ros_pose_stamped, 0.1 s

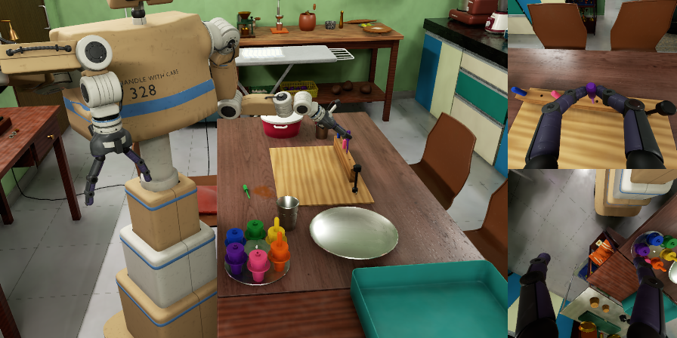R 309 -268 361, 0 0 -100, 0 100 0, 126, tips 0 -74 146, 0 74 147. L 255 689 172, 41 67 -62, 85 -53 -1, 9, tips 0 12 145, 0 -14 146. Base. Camera 1178 -628 882, -65 59 -48, 68 74 -2
right_pose: {position: {x: 0.3090, y: -0.2679, z: 0.3610}, orientation: {x: 0.000, y: -1.000, z: 0.000, w: 0.001}}
right_gripper: {position: 0.1261}
right_thumb: {thumb_x: 0.0000, thumb_y: -0.0744, thumb_z: 0.1461}
right_index: {index_x: 0.0000, index_y: 0.0736, index_z: 0.1467}
left_pose: {position: {x: 0.2547, y: 0.6888, z: 0.1725}, orientation: {x: -0.788, y: -0.436, z: -0.379, w: 0.214}}
left_gripper: {position: 0.0087}
left_thumb: {thumb_x: 0.0000, thumb_y: 0.0117, thumb_z: 0.1454}
left_index: {index_x: 0.0000, index_y: -0.0136, index_z: 0.1457}
base: {forward: 0.0000, left: 0.0000, turn_left: 0.000}

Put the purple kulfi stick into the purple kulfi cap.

right_pose: {position: {x: 0.3089, y: -0.2680, z: 0.3610}, orientation: {x: 0.000, y: -1.000, z: -0.001, w: 0.001}}
left_pose: {position: {x: 0.2863, y: 0.6434, z: 0.1810}, orientation: {x: -0.818, y: -0.376, z: -0.394, w: 0.185}}
left_gripper: {position: 0.0000}
left_thumb: {thumb_x: 0.0000, thumb_y: 0.0013, thumb_z: 0.1408}
left_index: {index_x: 0.0000, index_y: 0.0002, index_z: 0.1393}
